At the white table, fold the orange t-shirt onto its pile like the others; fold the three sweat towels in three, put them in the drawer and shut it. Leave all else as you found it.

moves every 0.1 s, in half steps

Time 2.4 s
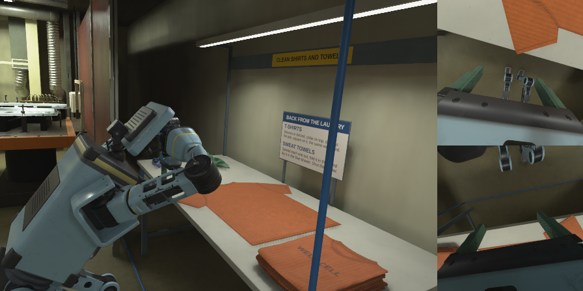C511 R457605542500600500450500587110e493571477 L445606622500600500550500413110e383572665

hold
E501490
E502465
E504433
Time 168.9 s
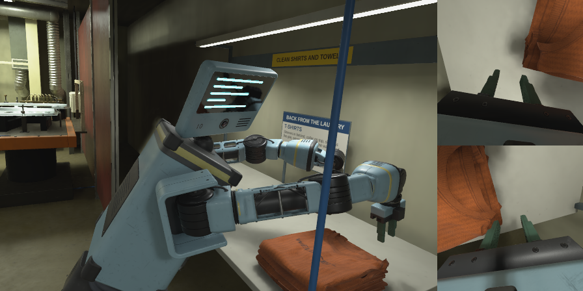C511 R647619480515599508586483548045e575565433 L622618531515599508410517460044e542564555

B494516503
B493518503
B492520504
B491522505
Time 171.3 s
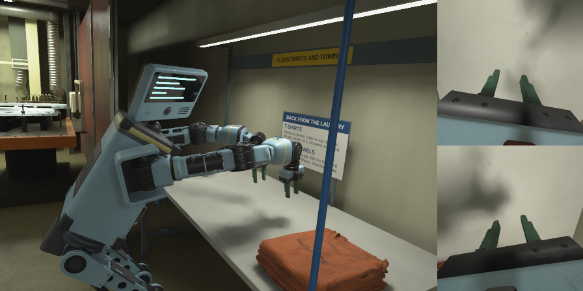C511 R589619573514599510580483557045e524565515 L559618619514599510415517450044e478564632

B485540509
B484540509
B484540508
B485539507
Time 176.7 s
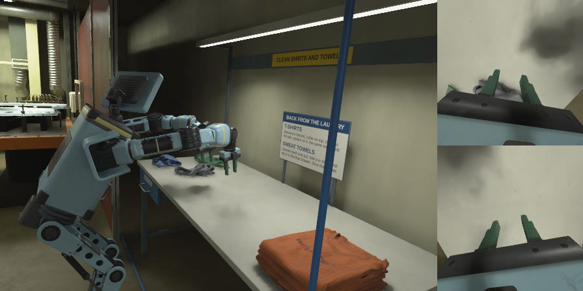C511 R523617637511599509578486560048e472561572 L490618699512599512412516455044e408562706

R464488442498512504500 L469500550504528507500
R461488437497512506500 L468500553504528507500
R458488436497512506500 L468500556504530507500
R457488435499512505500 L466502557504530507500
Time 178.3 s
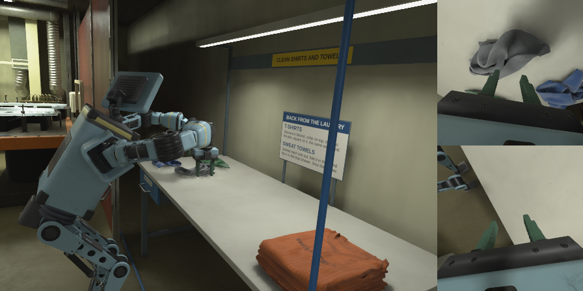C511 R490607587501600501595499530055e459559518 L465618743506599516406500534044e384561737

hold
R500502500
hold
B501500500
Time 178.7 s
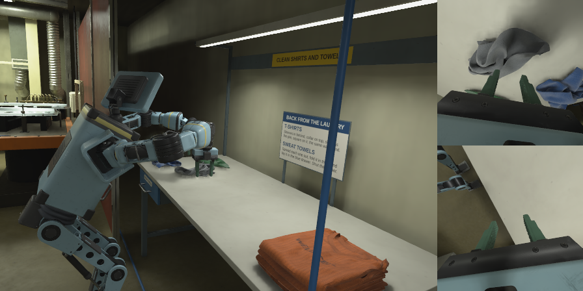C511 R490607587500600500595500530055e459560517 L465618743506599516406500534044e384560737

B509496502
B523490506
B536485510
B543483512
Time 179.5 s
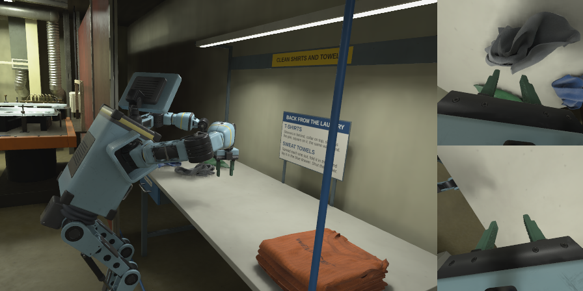C511 R514608595499600500594500534055e485560524 L483619750505599516405500531044e401560741

hold
hold
hold
hold
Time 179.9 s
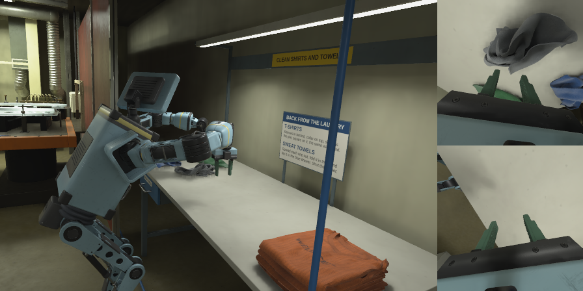C511 R512607595500600500594500534055e483560524 L482618750505599516405500531044e401560741

hold
L498500501
L502508504500502500500
L503516510500502500496
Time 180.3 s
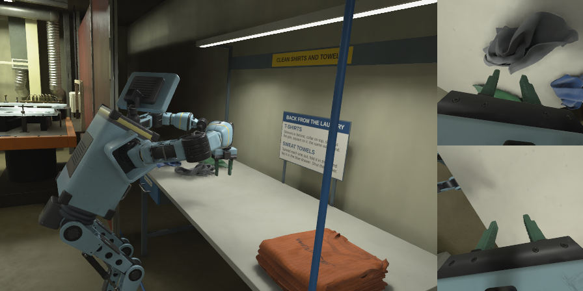C511 R512607595500600500594500534055e484560524 L482619751505599516405500531044e401561741

L504520512500504500500
L504522512500504500500
L504526512501506502500
L504528512501506502495
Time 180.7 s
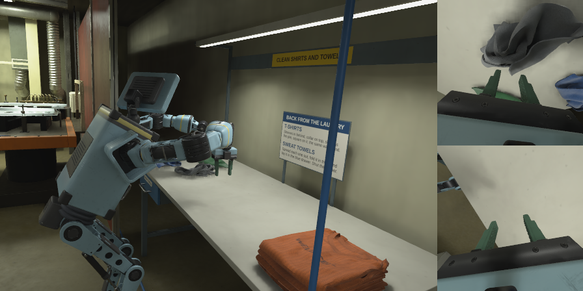C511 R512607595500600500594500534055e484560524 L482625753505599516406499535035e402564741

L503528510500506500500
L503530510502504499500
L502530508
L502530504500502500500
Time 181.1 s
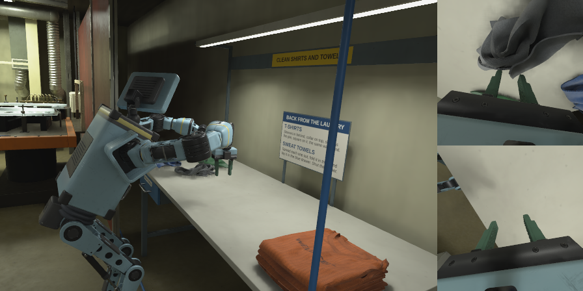C511 R512607595500600500594500534055e484560524 L483631755506598517407499537035e403567741

L502528504
L502528504
L501524502
L500520500
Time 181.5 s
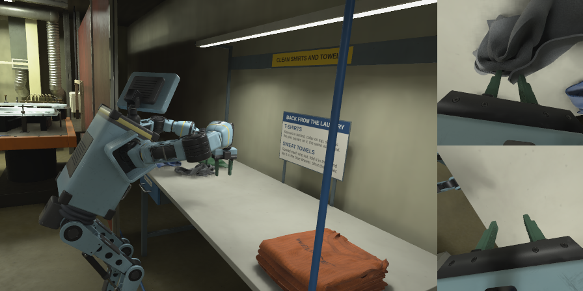C511 R512607595500600500594500534055e484560524 L483636755506598516407499538035e403570741

L500512500
hold
hold
hold
L498498501500500500492
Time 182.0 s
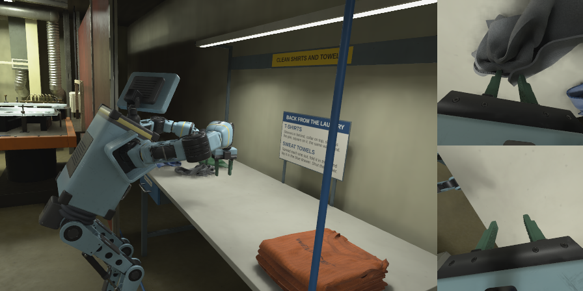C511 R512607595500600500594500534055e484560524 L483638755506598516407499538035e404571741

L498498501500500500490
L498498501500500500490
L498498501
hold
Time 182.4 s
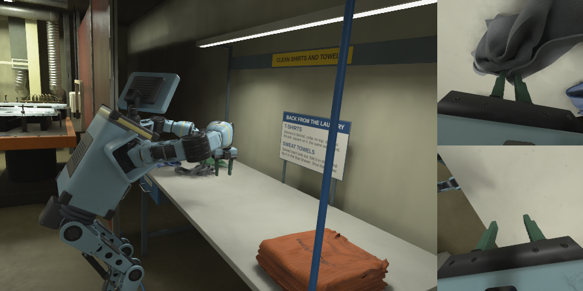C511 R512607595500600500594500534055e484560524 L483637756506598516407499538020e403571741

hold
L500500500500500500494
hold
L498500501
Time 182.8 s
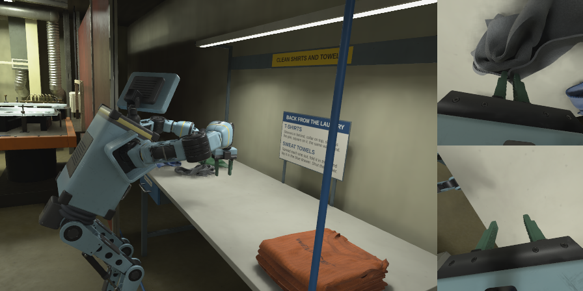C511 R512607595500600500594500534055e484560524 L483637756506598516407499538014e403571741

hold
L500500500500500500495
L499502498
L497502499500500500495
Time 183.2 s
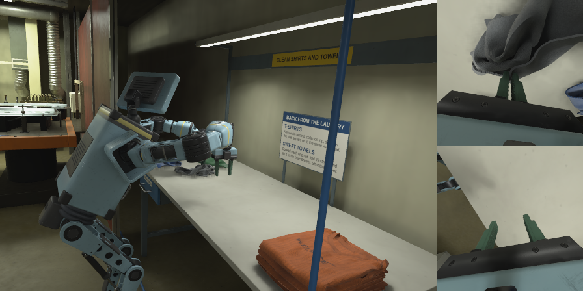C511 R512607595500600500594500534055e484560524 L483637756506598516407499538003e403571741

hold
L498500501
hold
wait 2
L500482500
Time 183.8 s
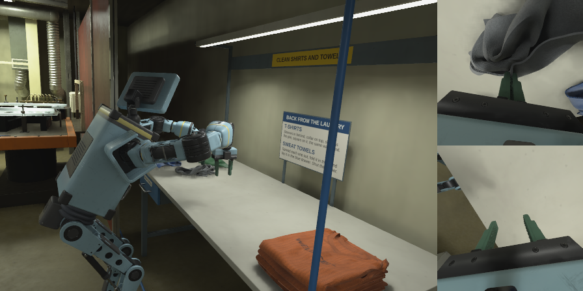C511 R512607595500600500594500534055e484560524 L482637756506598517407499538003e402571742

L501464497
L500454496
L499454494
L498448492
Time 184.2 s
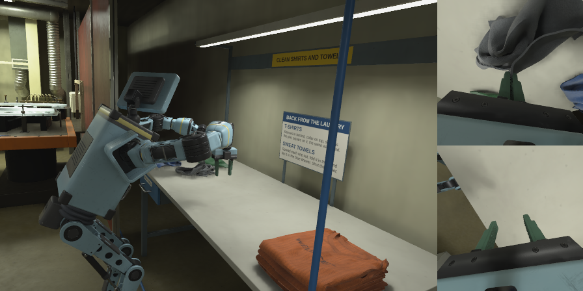C511 R512607595500600500594500534055e484560524 L482629755506598516407499538003e402567742

L497448490
L495446487500498500500
L496446484499496498500
L494444480498494496500
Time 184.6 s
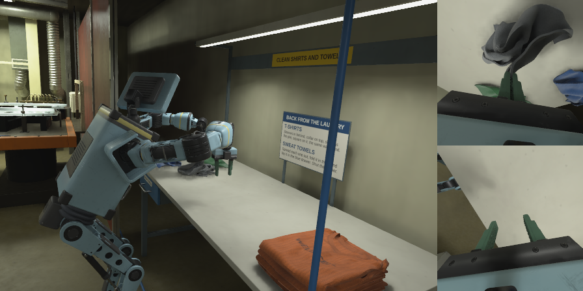C511 R512607595500600500594500534055e484560524 L481617752507598516407500536003e400561742

L489442476498492496500e484464500
L485440472498492496500e484462500
L482442466496492497500e479464500
L480444463496492497500
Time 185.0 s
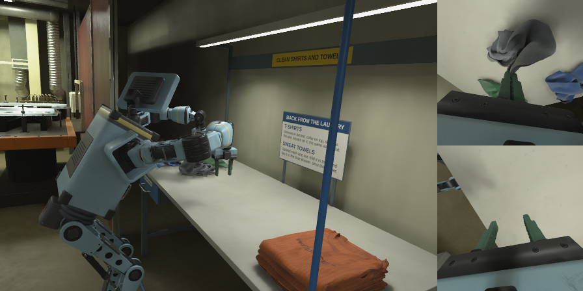C511 R512607595500600500594500534055e484560524 L479606747508598516405503532003e396553742

L479442461498492496500
L476444459498492496500
L476446456496490497500
L476452456496490497500
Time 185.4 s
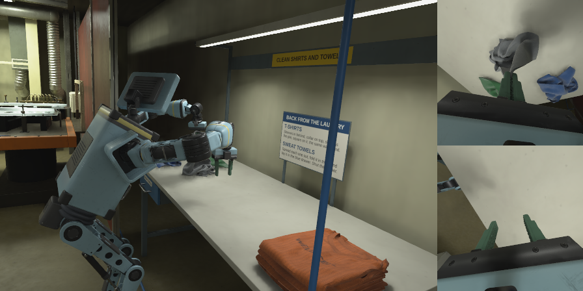C511 R512607595500600500594500534055e484560524 L473592737510598514403506525003e391547742

L478454455497490495500
L478458455495490496500
L479460452496490497500
L478464451496490497500
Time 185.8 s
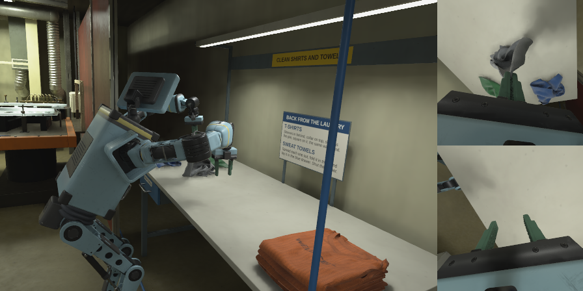C511 R512607595500600500594500534055e484560524 L468583727512598513402510517003e388542741

L480466450496490497500
L481468451496490497500
L480468450496490497500
L481474451495492498500
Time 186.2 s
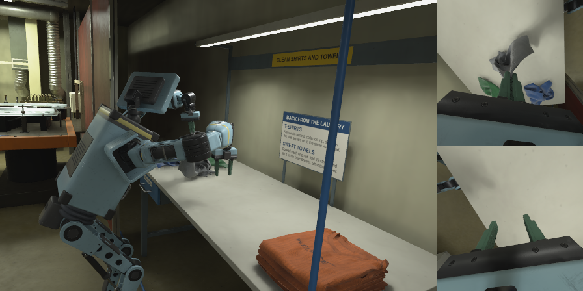C511 R512607595500600500594500534055e484560524 L464576717513598511401512510003e386537739

L481476451496492497500
L482480453496492497500e501496497
L484480457496492497500
L485484460496492497500
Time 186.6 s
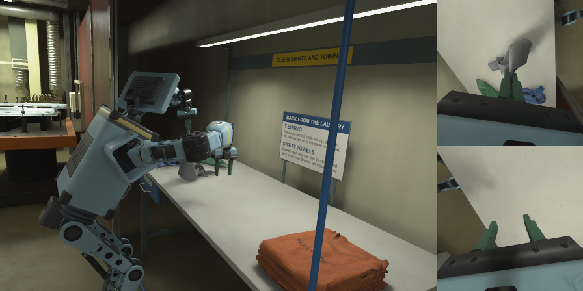C511 R512607595500600500594500534055e484559524 L460571707515598509401514504003e385535738

L486486465497494499500
L490492478
L498498492500498500500
hold
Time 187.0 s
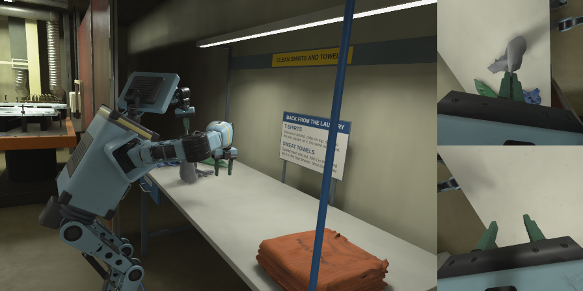C511 R512607595500600500594500534055e484560524 L458570701515599509401515501003e385534737

L501500502
hold
hold
hold
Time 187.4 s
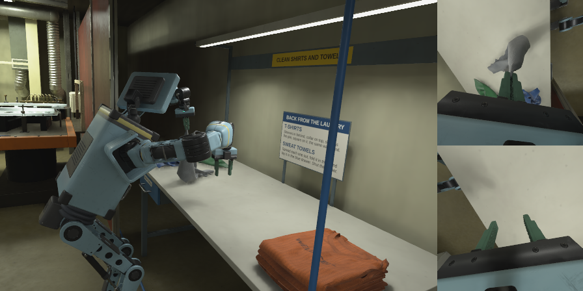C511 R512607595500600500594500534055e484560524 L458570702515599509401515501003e385534737

hold
hold
hold
hold
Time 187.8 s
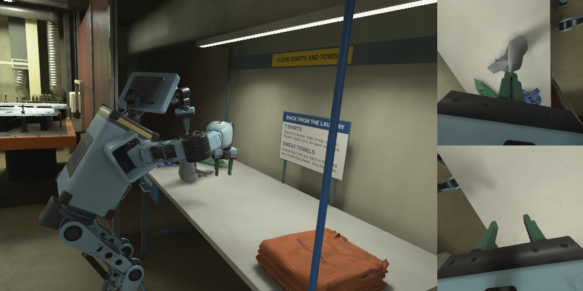C511 R512607595500600500594500534055e484560524 L458570702515599509401515501003e385534737

hold
hold
hold
hold
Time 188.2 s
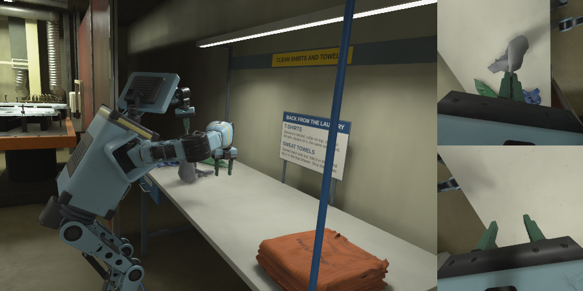C511 R512607595500600500594500534055e484560524 L458570702515599509401515501003e385534737

hold
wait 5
R500494500 L500494500
R500484500e504510500 L499482498e505498504
R500470500e507508501 L499468498501500497500e506490506
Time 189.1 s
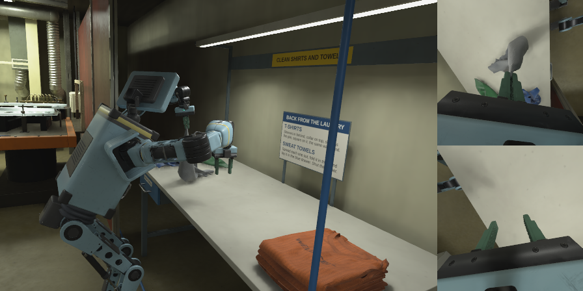C511 R512604595500600500594500534055e484560524 L458567701515598509401515501003e386533737

R500460500502500499500e505494502 L500458500e504478503
R500448500e502484504 L498448501e504472498
R497448499e503480505 L497448499e503470496
R498454501e500476504 L499454498e501468497
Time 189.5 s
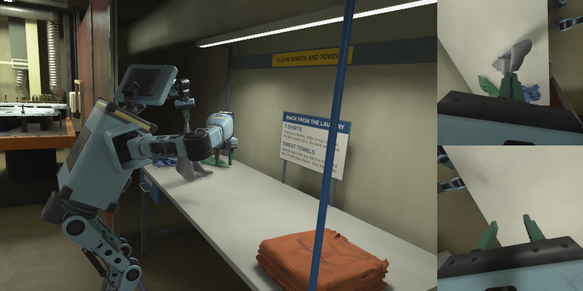C511 R512595595501600501594499534055e485558525 L457557701516598509401516501003e386528737

R500456500e497470504 L499456498502500499500e498464496
R500456500499500498500e496466502 L500456500e497462495
R500460500e496468502 L500460500e495464496
R500458500502500499500e495466503 L499458498499498498500e494462494
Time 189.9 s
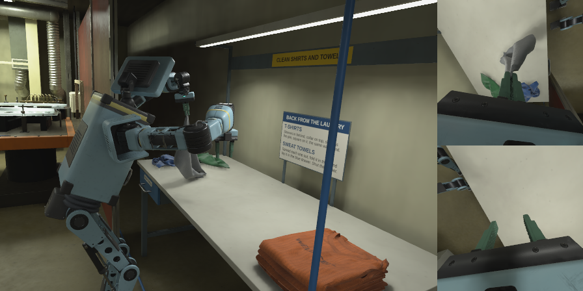C511 R512585595502600501594498534055e484551525 L457548701516598510401516501003e386520736

R500458500e494466501 L499456498e494460492
R500462500e492466502 L497460499e494462492
R498456501e491462505 L498454501502500499500e492458489
R498458501e488460504 L500456500e491458487
